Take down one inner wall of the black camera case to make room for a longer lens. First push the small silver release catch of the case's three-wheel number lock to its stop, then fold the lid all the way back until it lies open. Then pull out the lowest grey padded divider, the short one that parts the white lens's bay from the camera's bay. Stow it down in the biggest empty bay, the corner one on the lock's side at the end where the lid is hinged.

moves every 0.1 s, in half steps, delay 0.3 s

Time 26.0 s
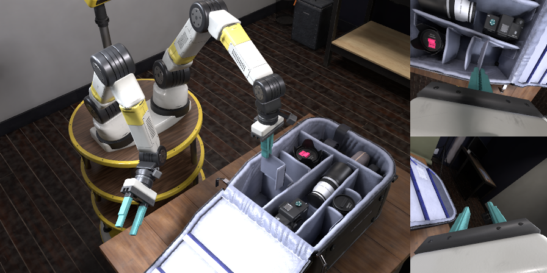C542 R427774450474528408444418491050e424670523 L541758513503600497430500429004e494665587

hold
L500510502
L500524502
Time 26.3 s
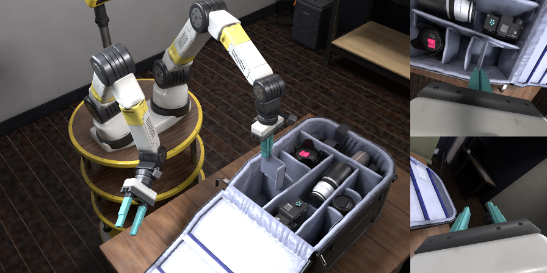C542 R427774450474528408444418491050e424670523 L541758512503600497430500429004e494666587

L500544502
L498560502
L498570502
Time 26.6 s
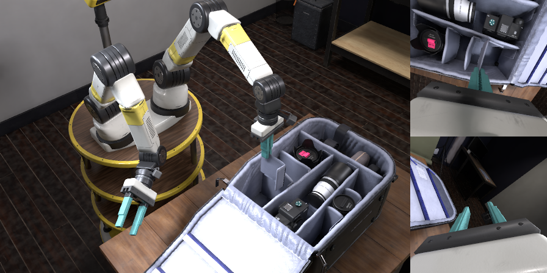C542 R427774450474528408444418491050e424670523 L541760512503600497430500429004e495666587

L498574504
L500576504
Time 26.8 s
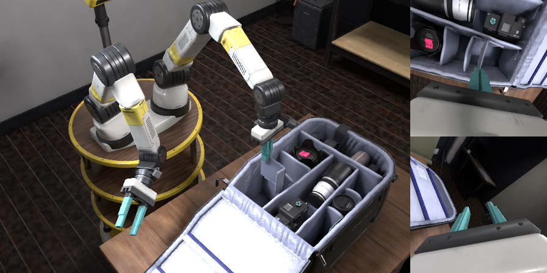C542 R427774450474528408444418491050e424670523 L541764512503600497430500429004e495667586

L500574502
L498574502
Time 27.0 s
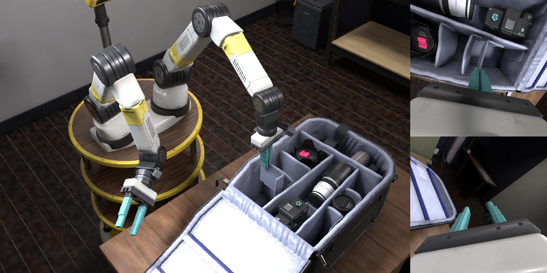C542 R427774450474528408444418491050e424670523 L541774512503600498430500429004e498670583

L498572502
L500564502
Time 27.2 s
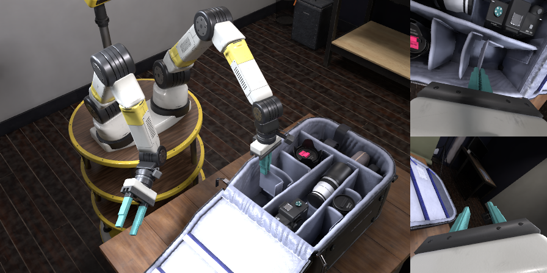C542 R427774450474528408444418491050e424670523 L541780512503600498430500429004e498671582

L500552502
L498536502
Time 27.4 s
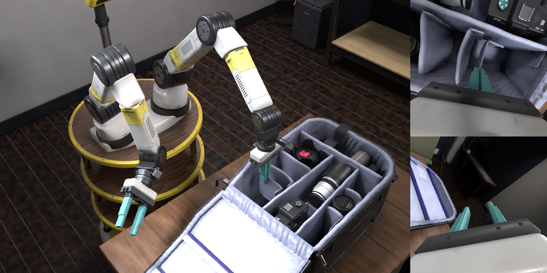C542 R427774450474528408444418491050e424670523 L541791512503600498430500429004e501675577

L498524502
L498514502
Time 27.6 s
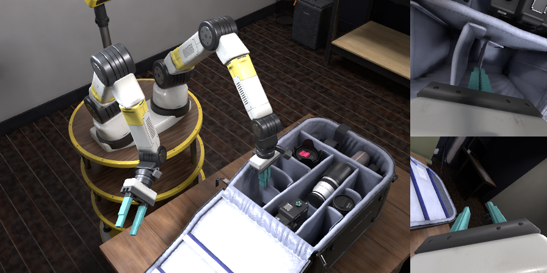C542 R427774450474528408444418491050e424670523 L541797512503600498430500429004e502677576

L498506502
hold
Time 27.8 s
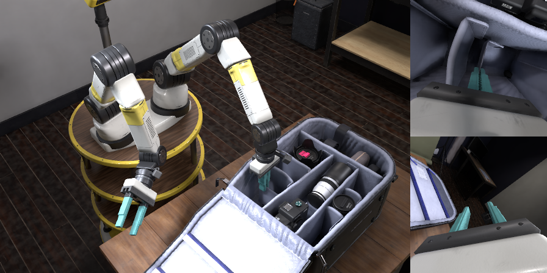C542 R427774450474528408444418491050e424670523 L541802512503600497430500429004e503679574

L500500500
hold
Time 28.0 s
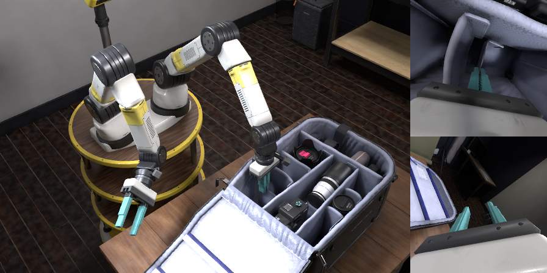C542 R427774450474528408444418491050e424670523 L541803513503600497430500429004e503679574

hold
L500502500500500500524
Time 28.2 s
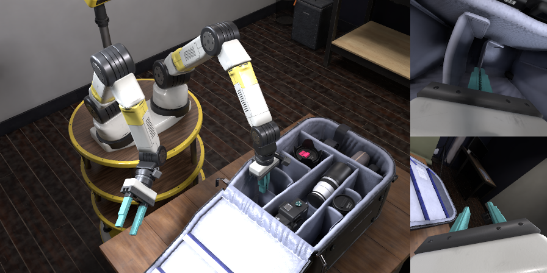C542 R427773450474528408444418491050e424670523 L541803513503600497430500429004e503679574

hold
hold
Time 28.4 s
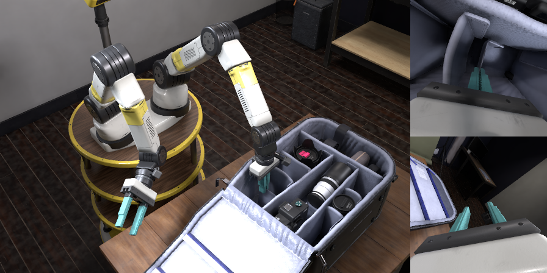C542 R427773450474528408444418491050e424670523 L541803513503600497430500429004e503679574

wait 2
L498498502
hold
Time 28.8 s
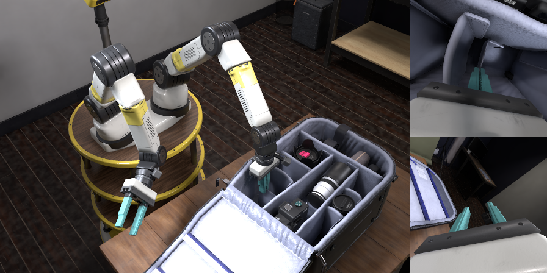C542 R427774450474528408444418491050e424670523 L541803513503600497430500429007e503679574

hold
L500494502
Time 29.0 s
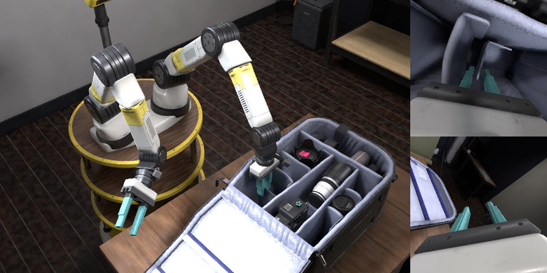C542 R427774450474528408444418491050e424670523 L541804512503600497430500429028e504680573

L500486502
L498472502
L498456502
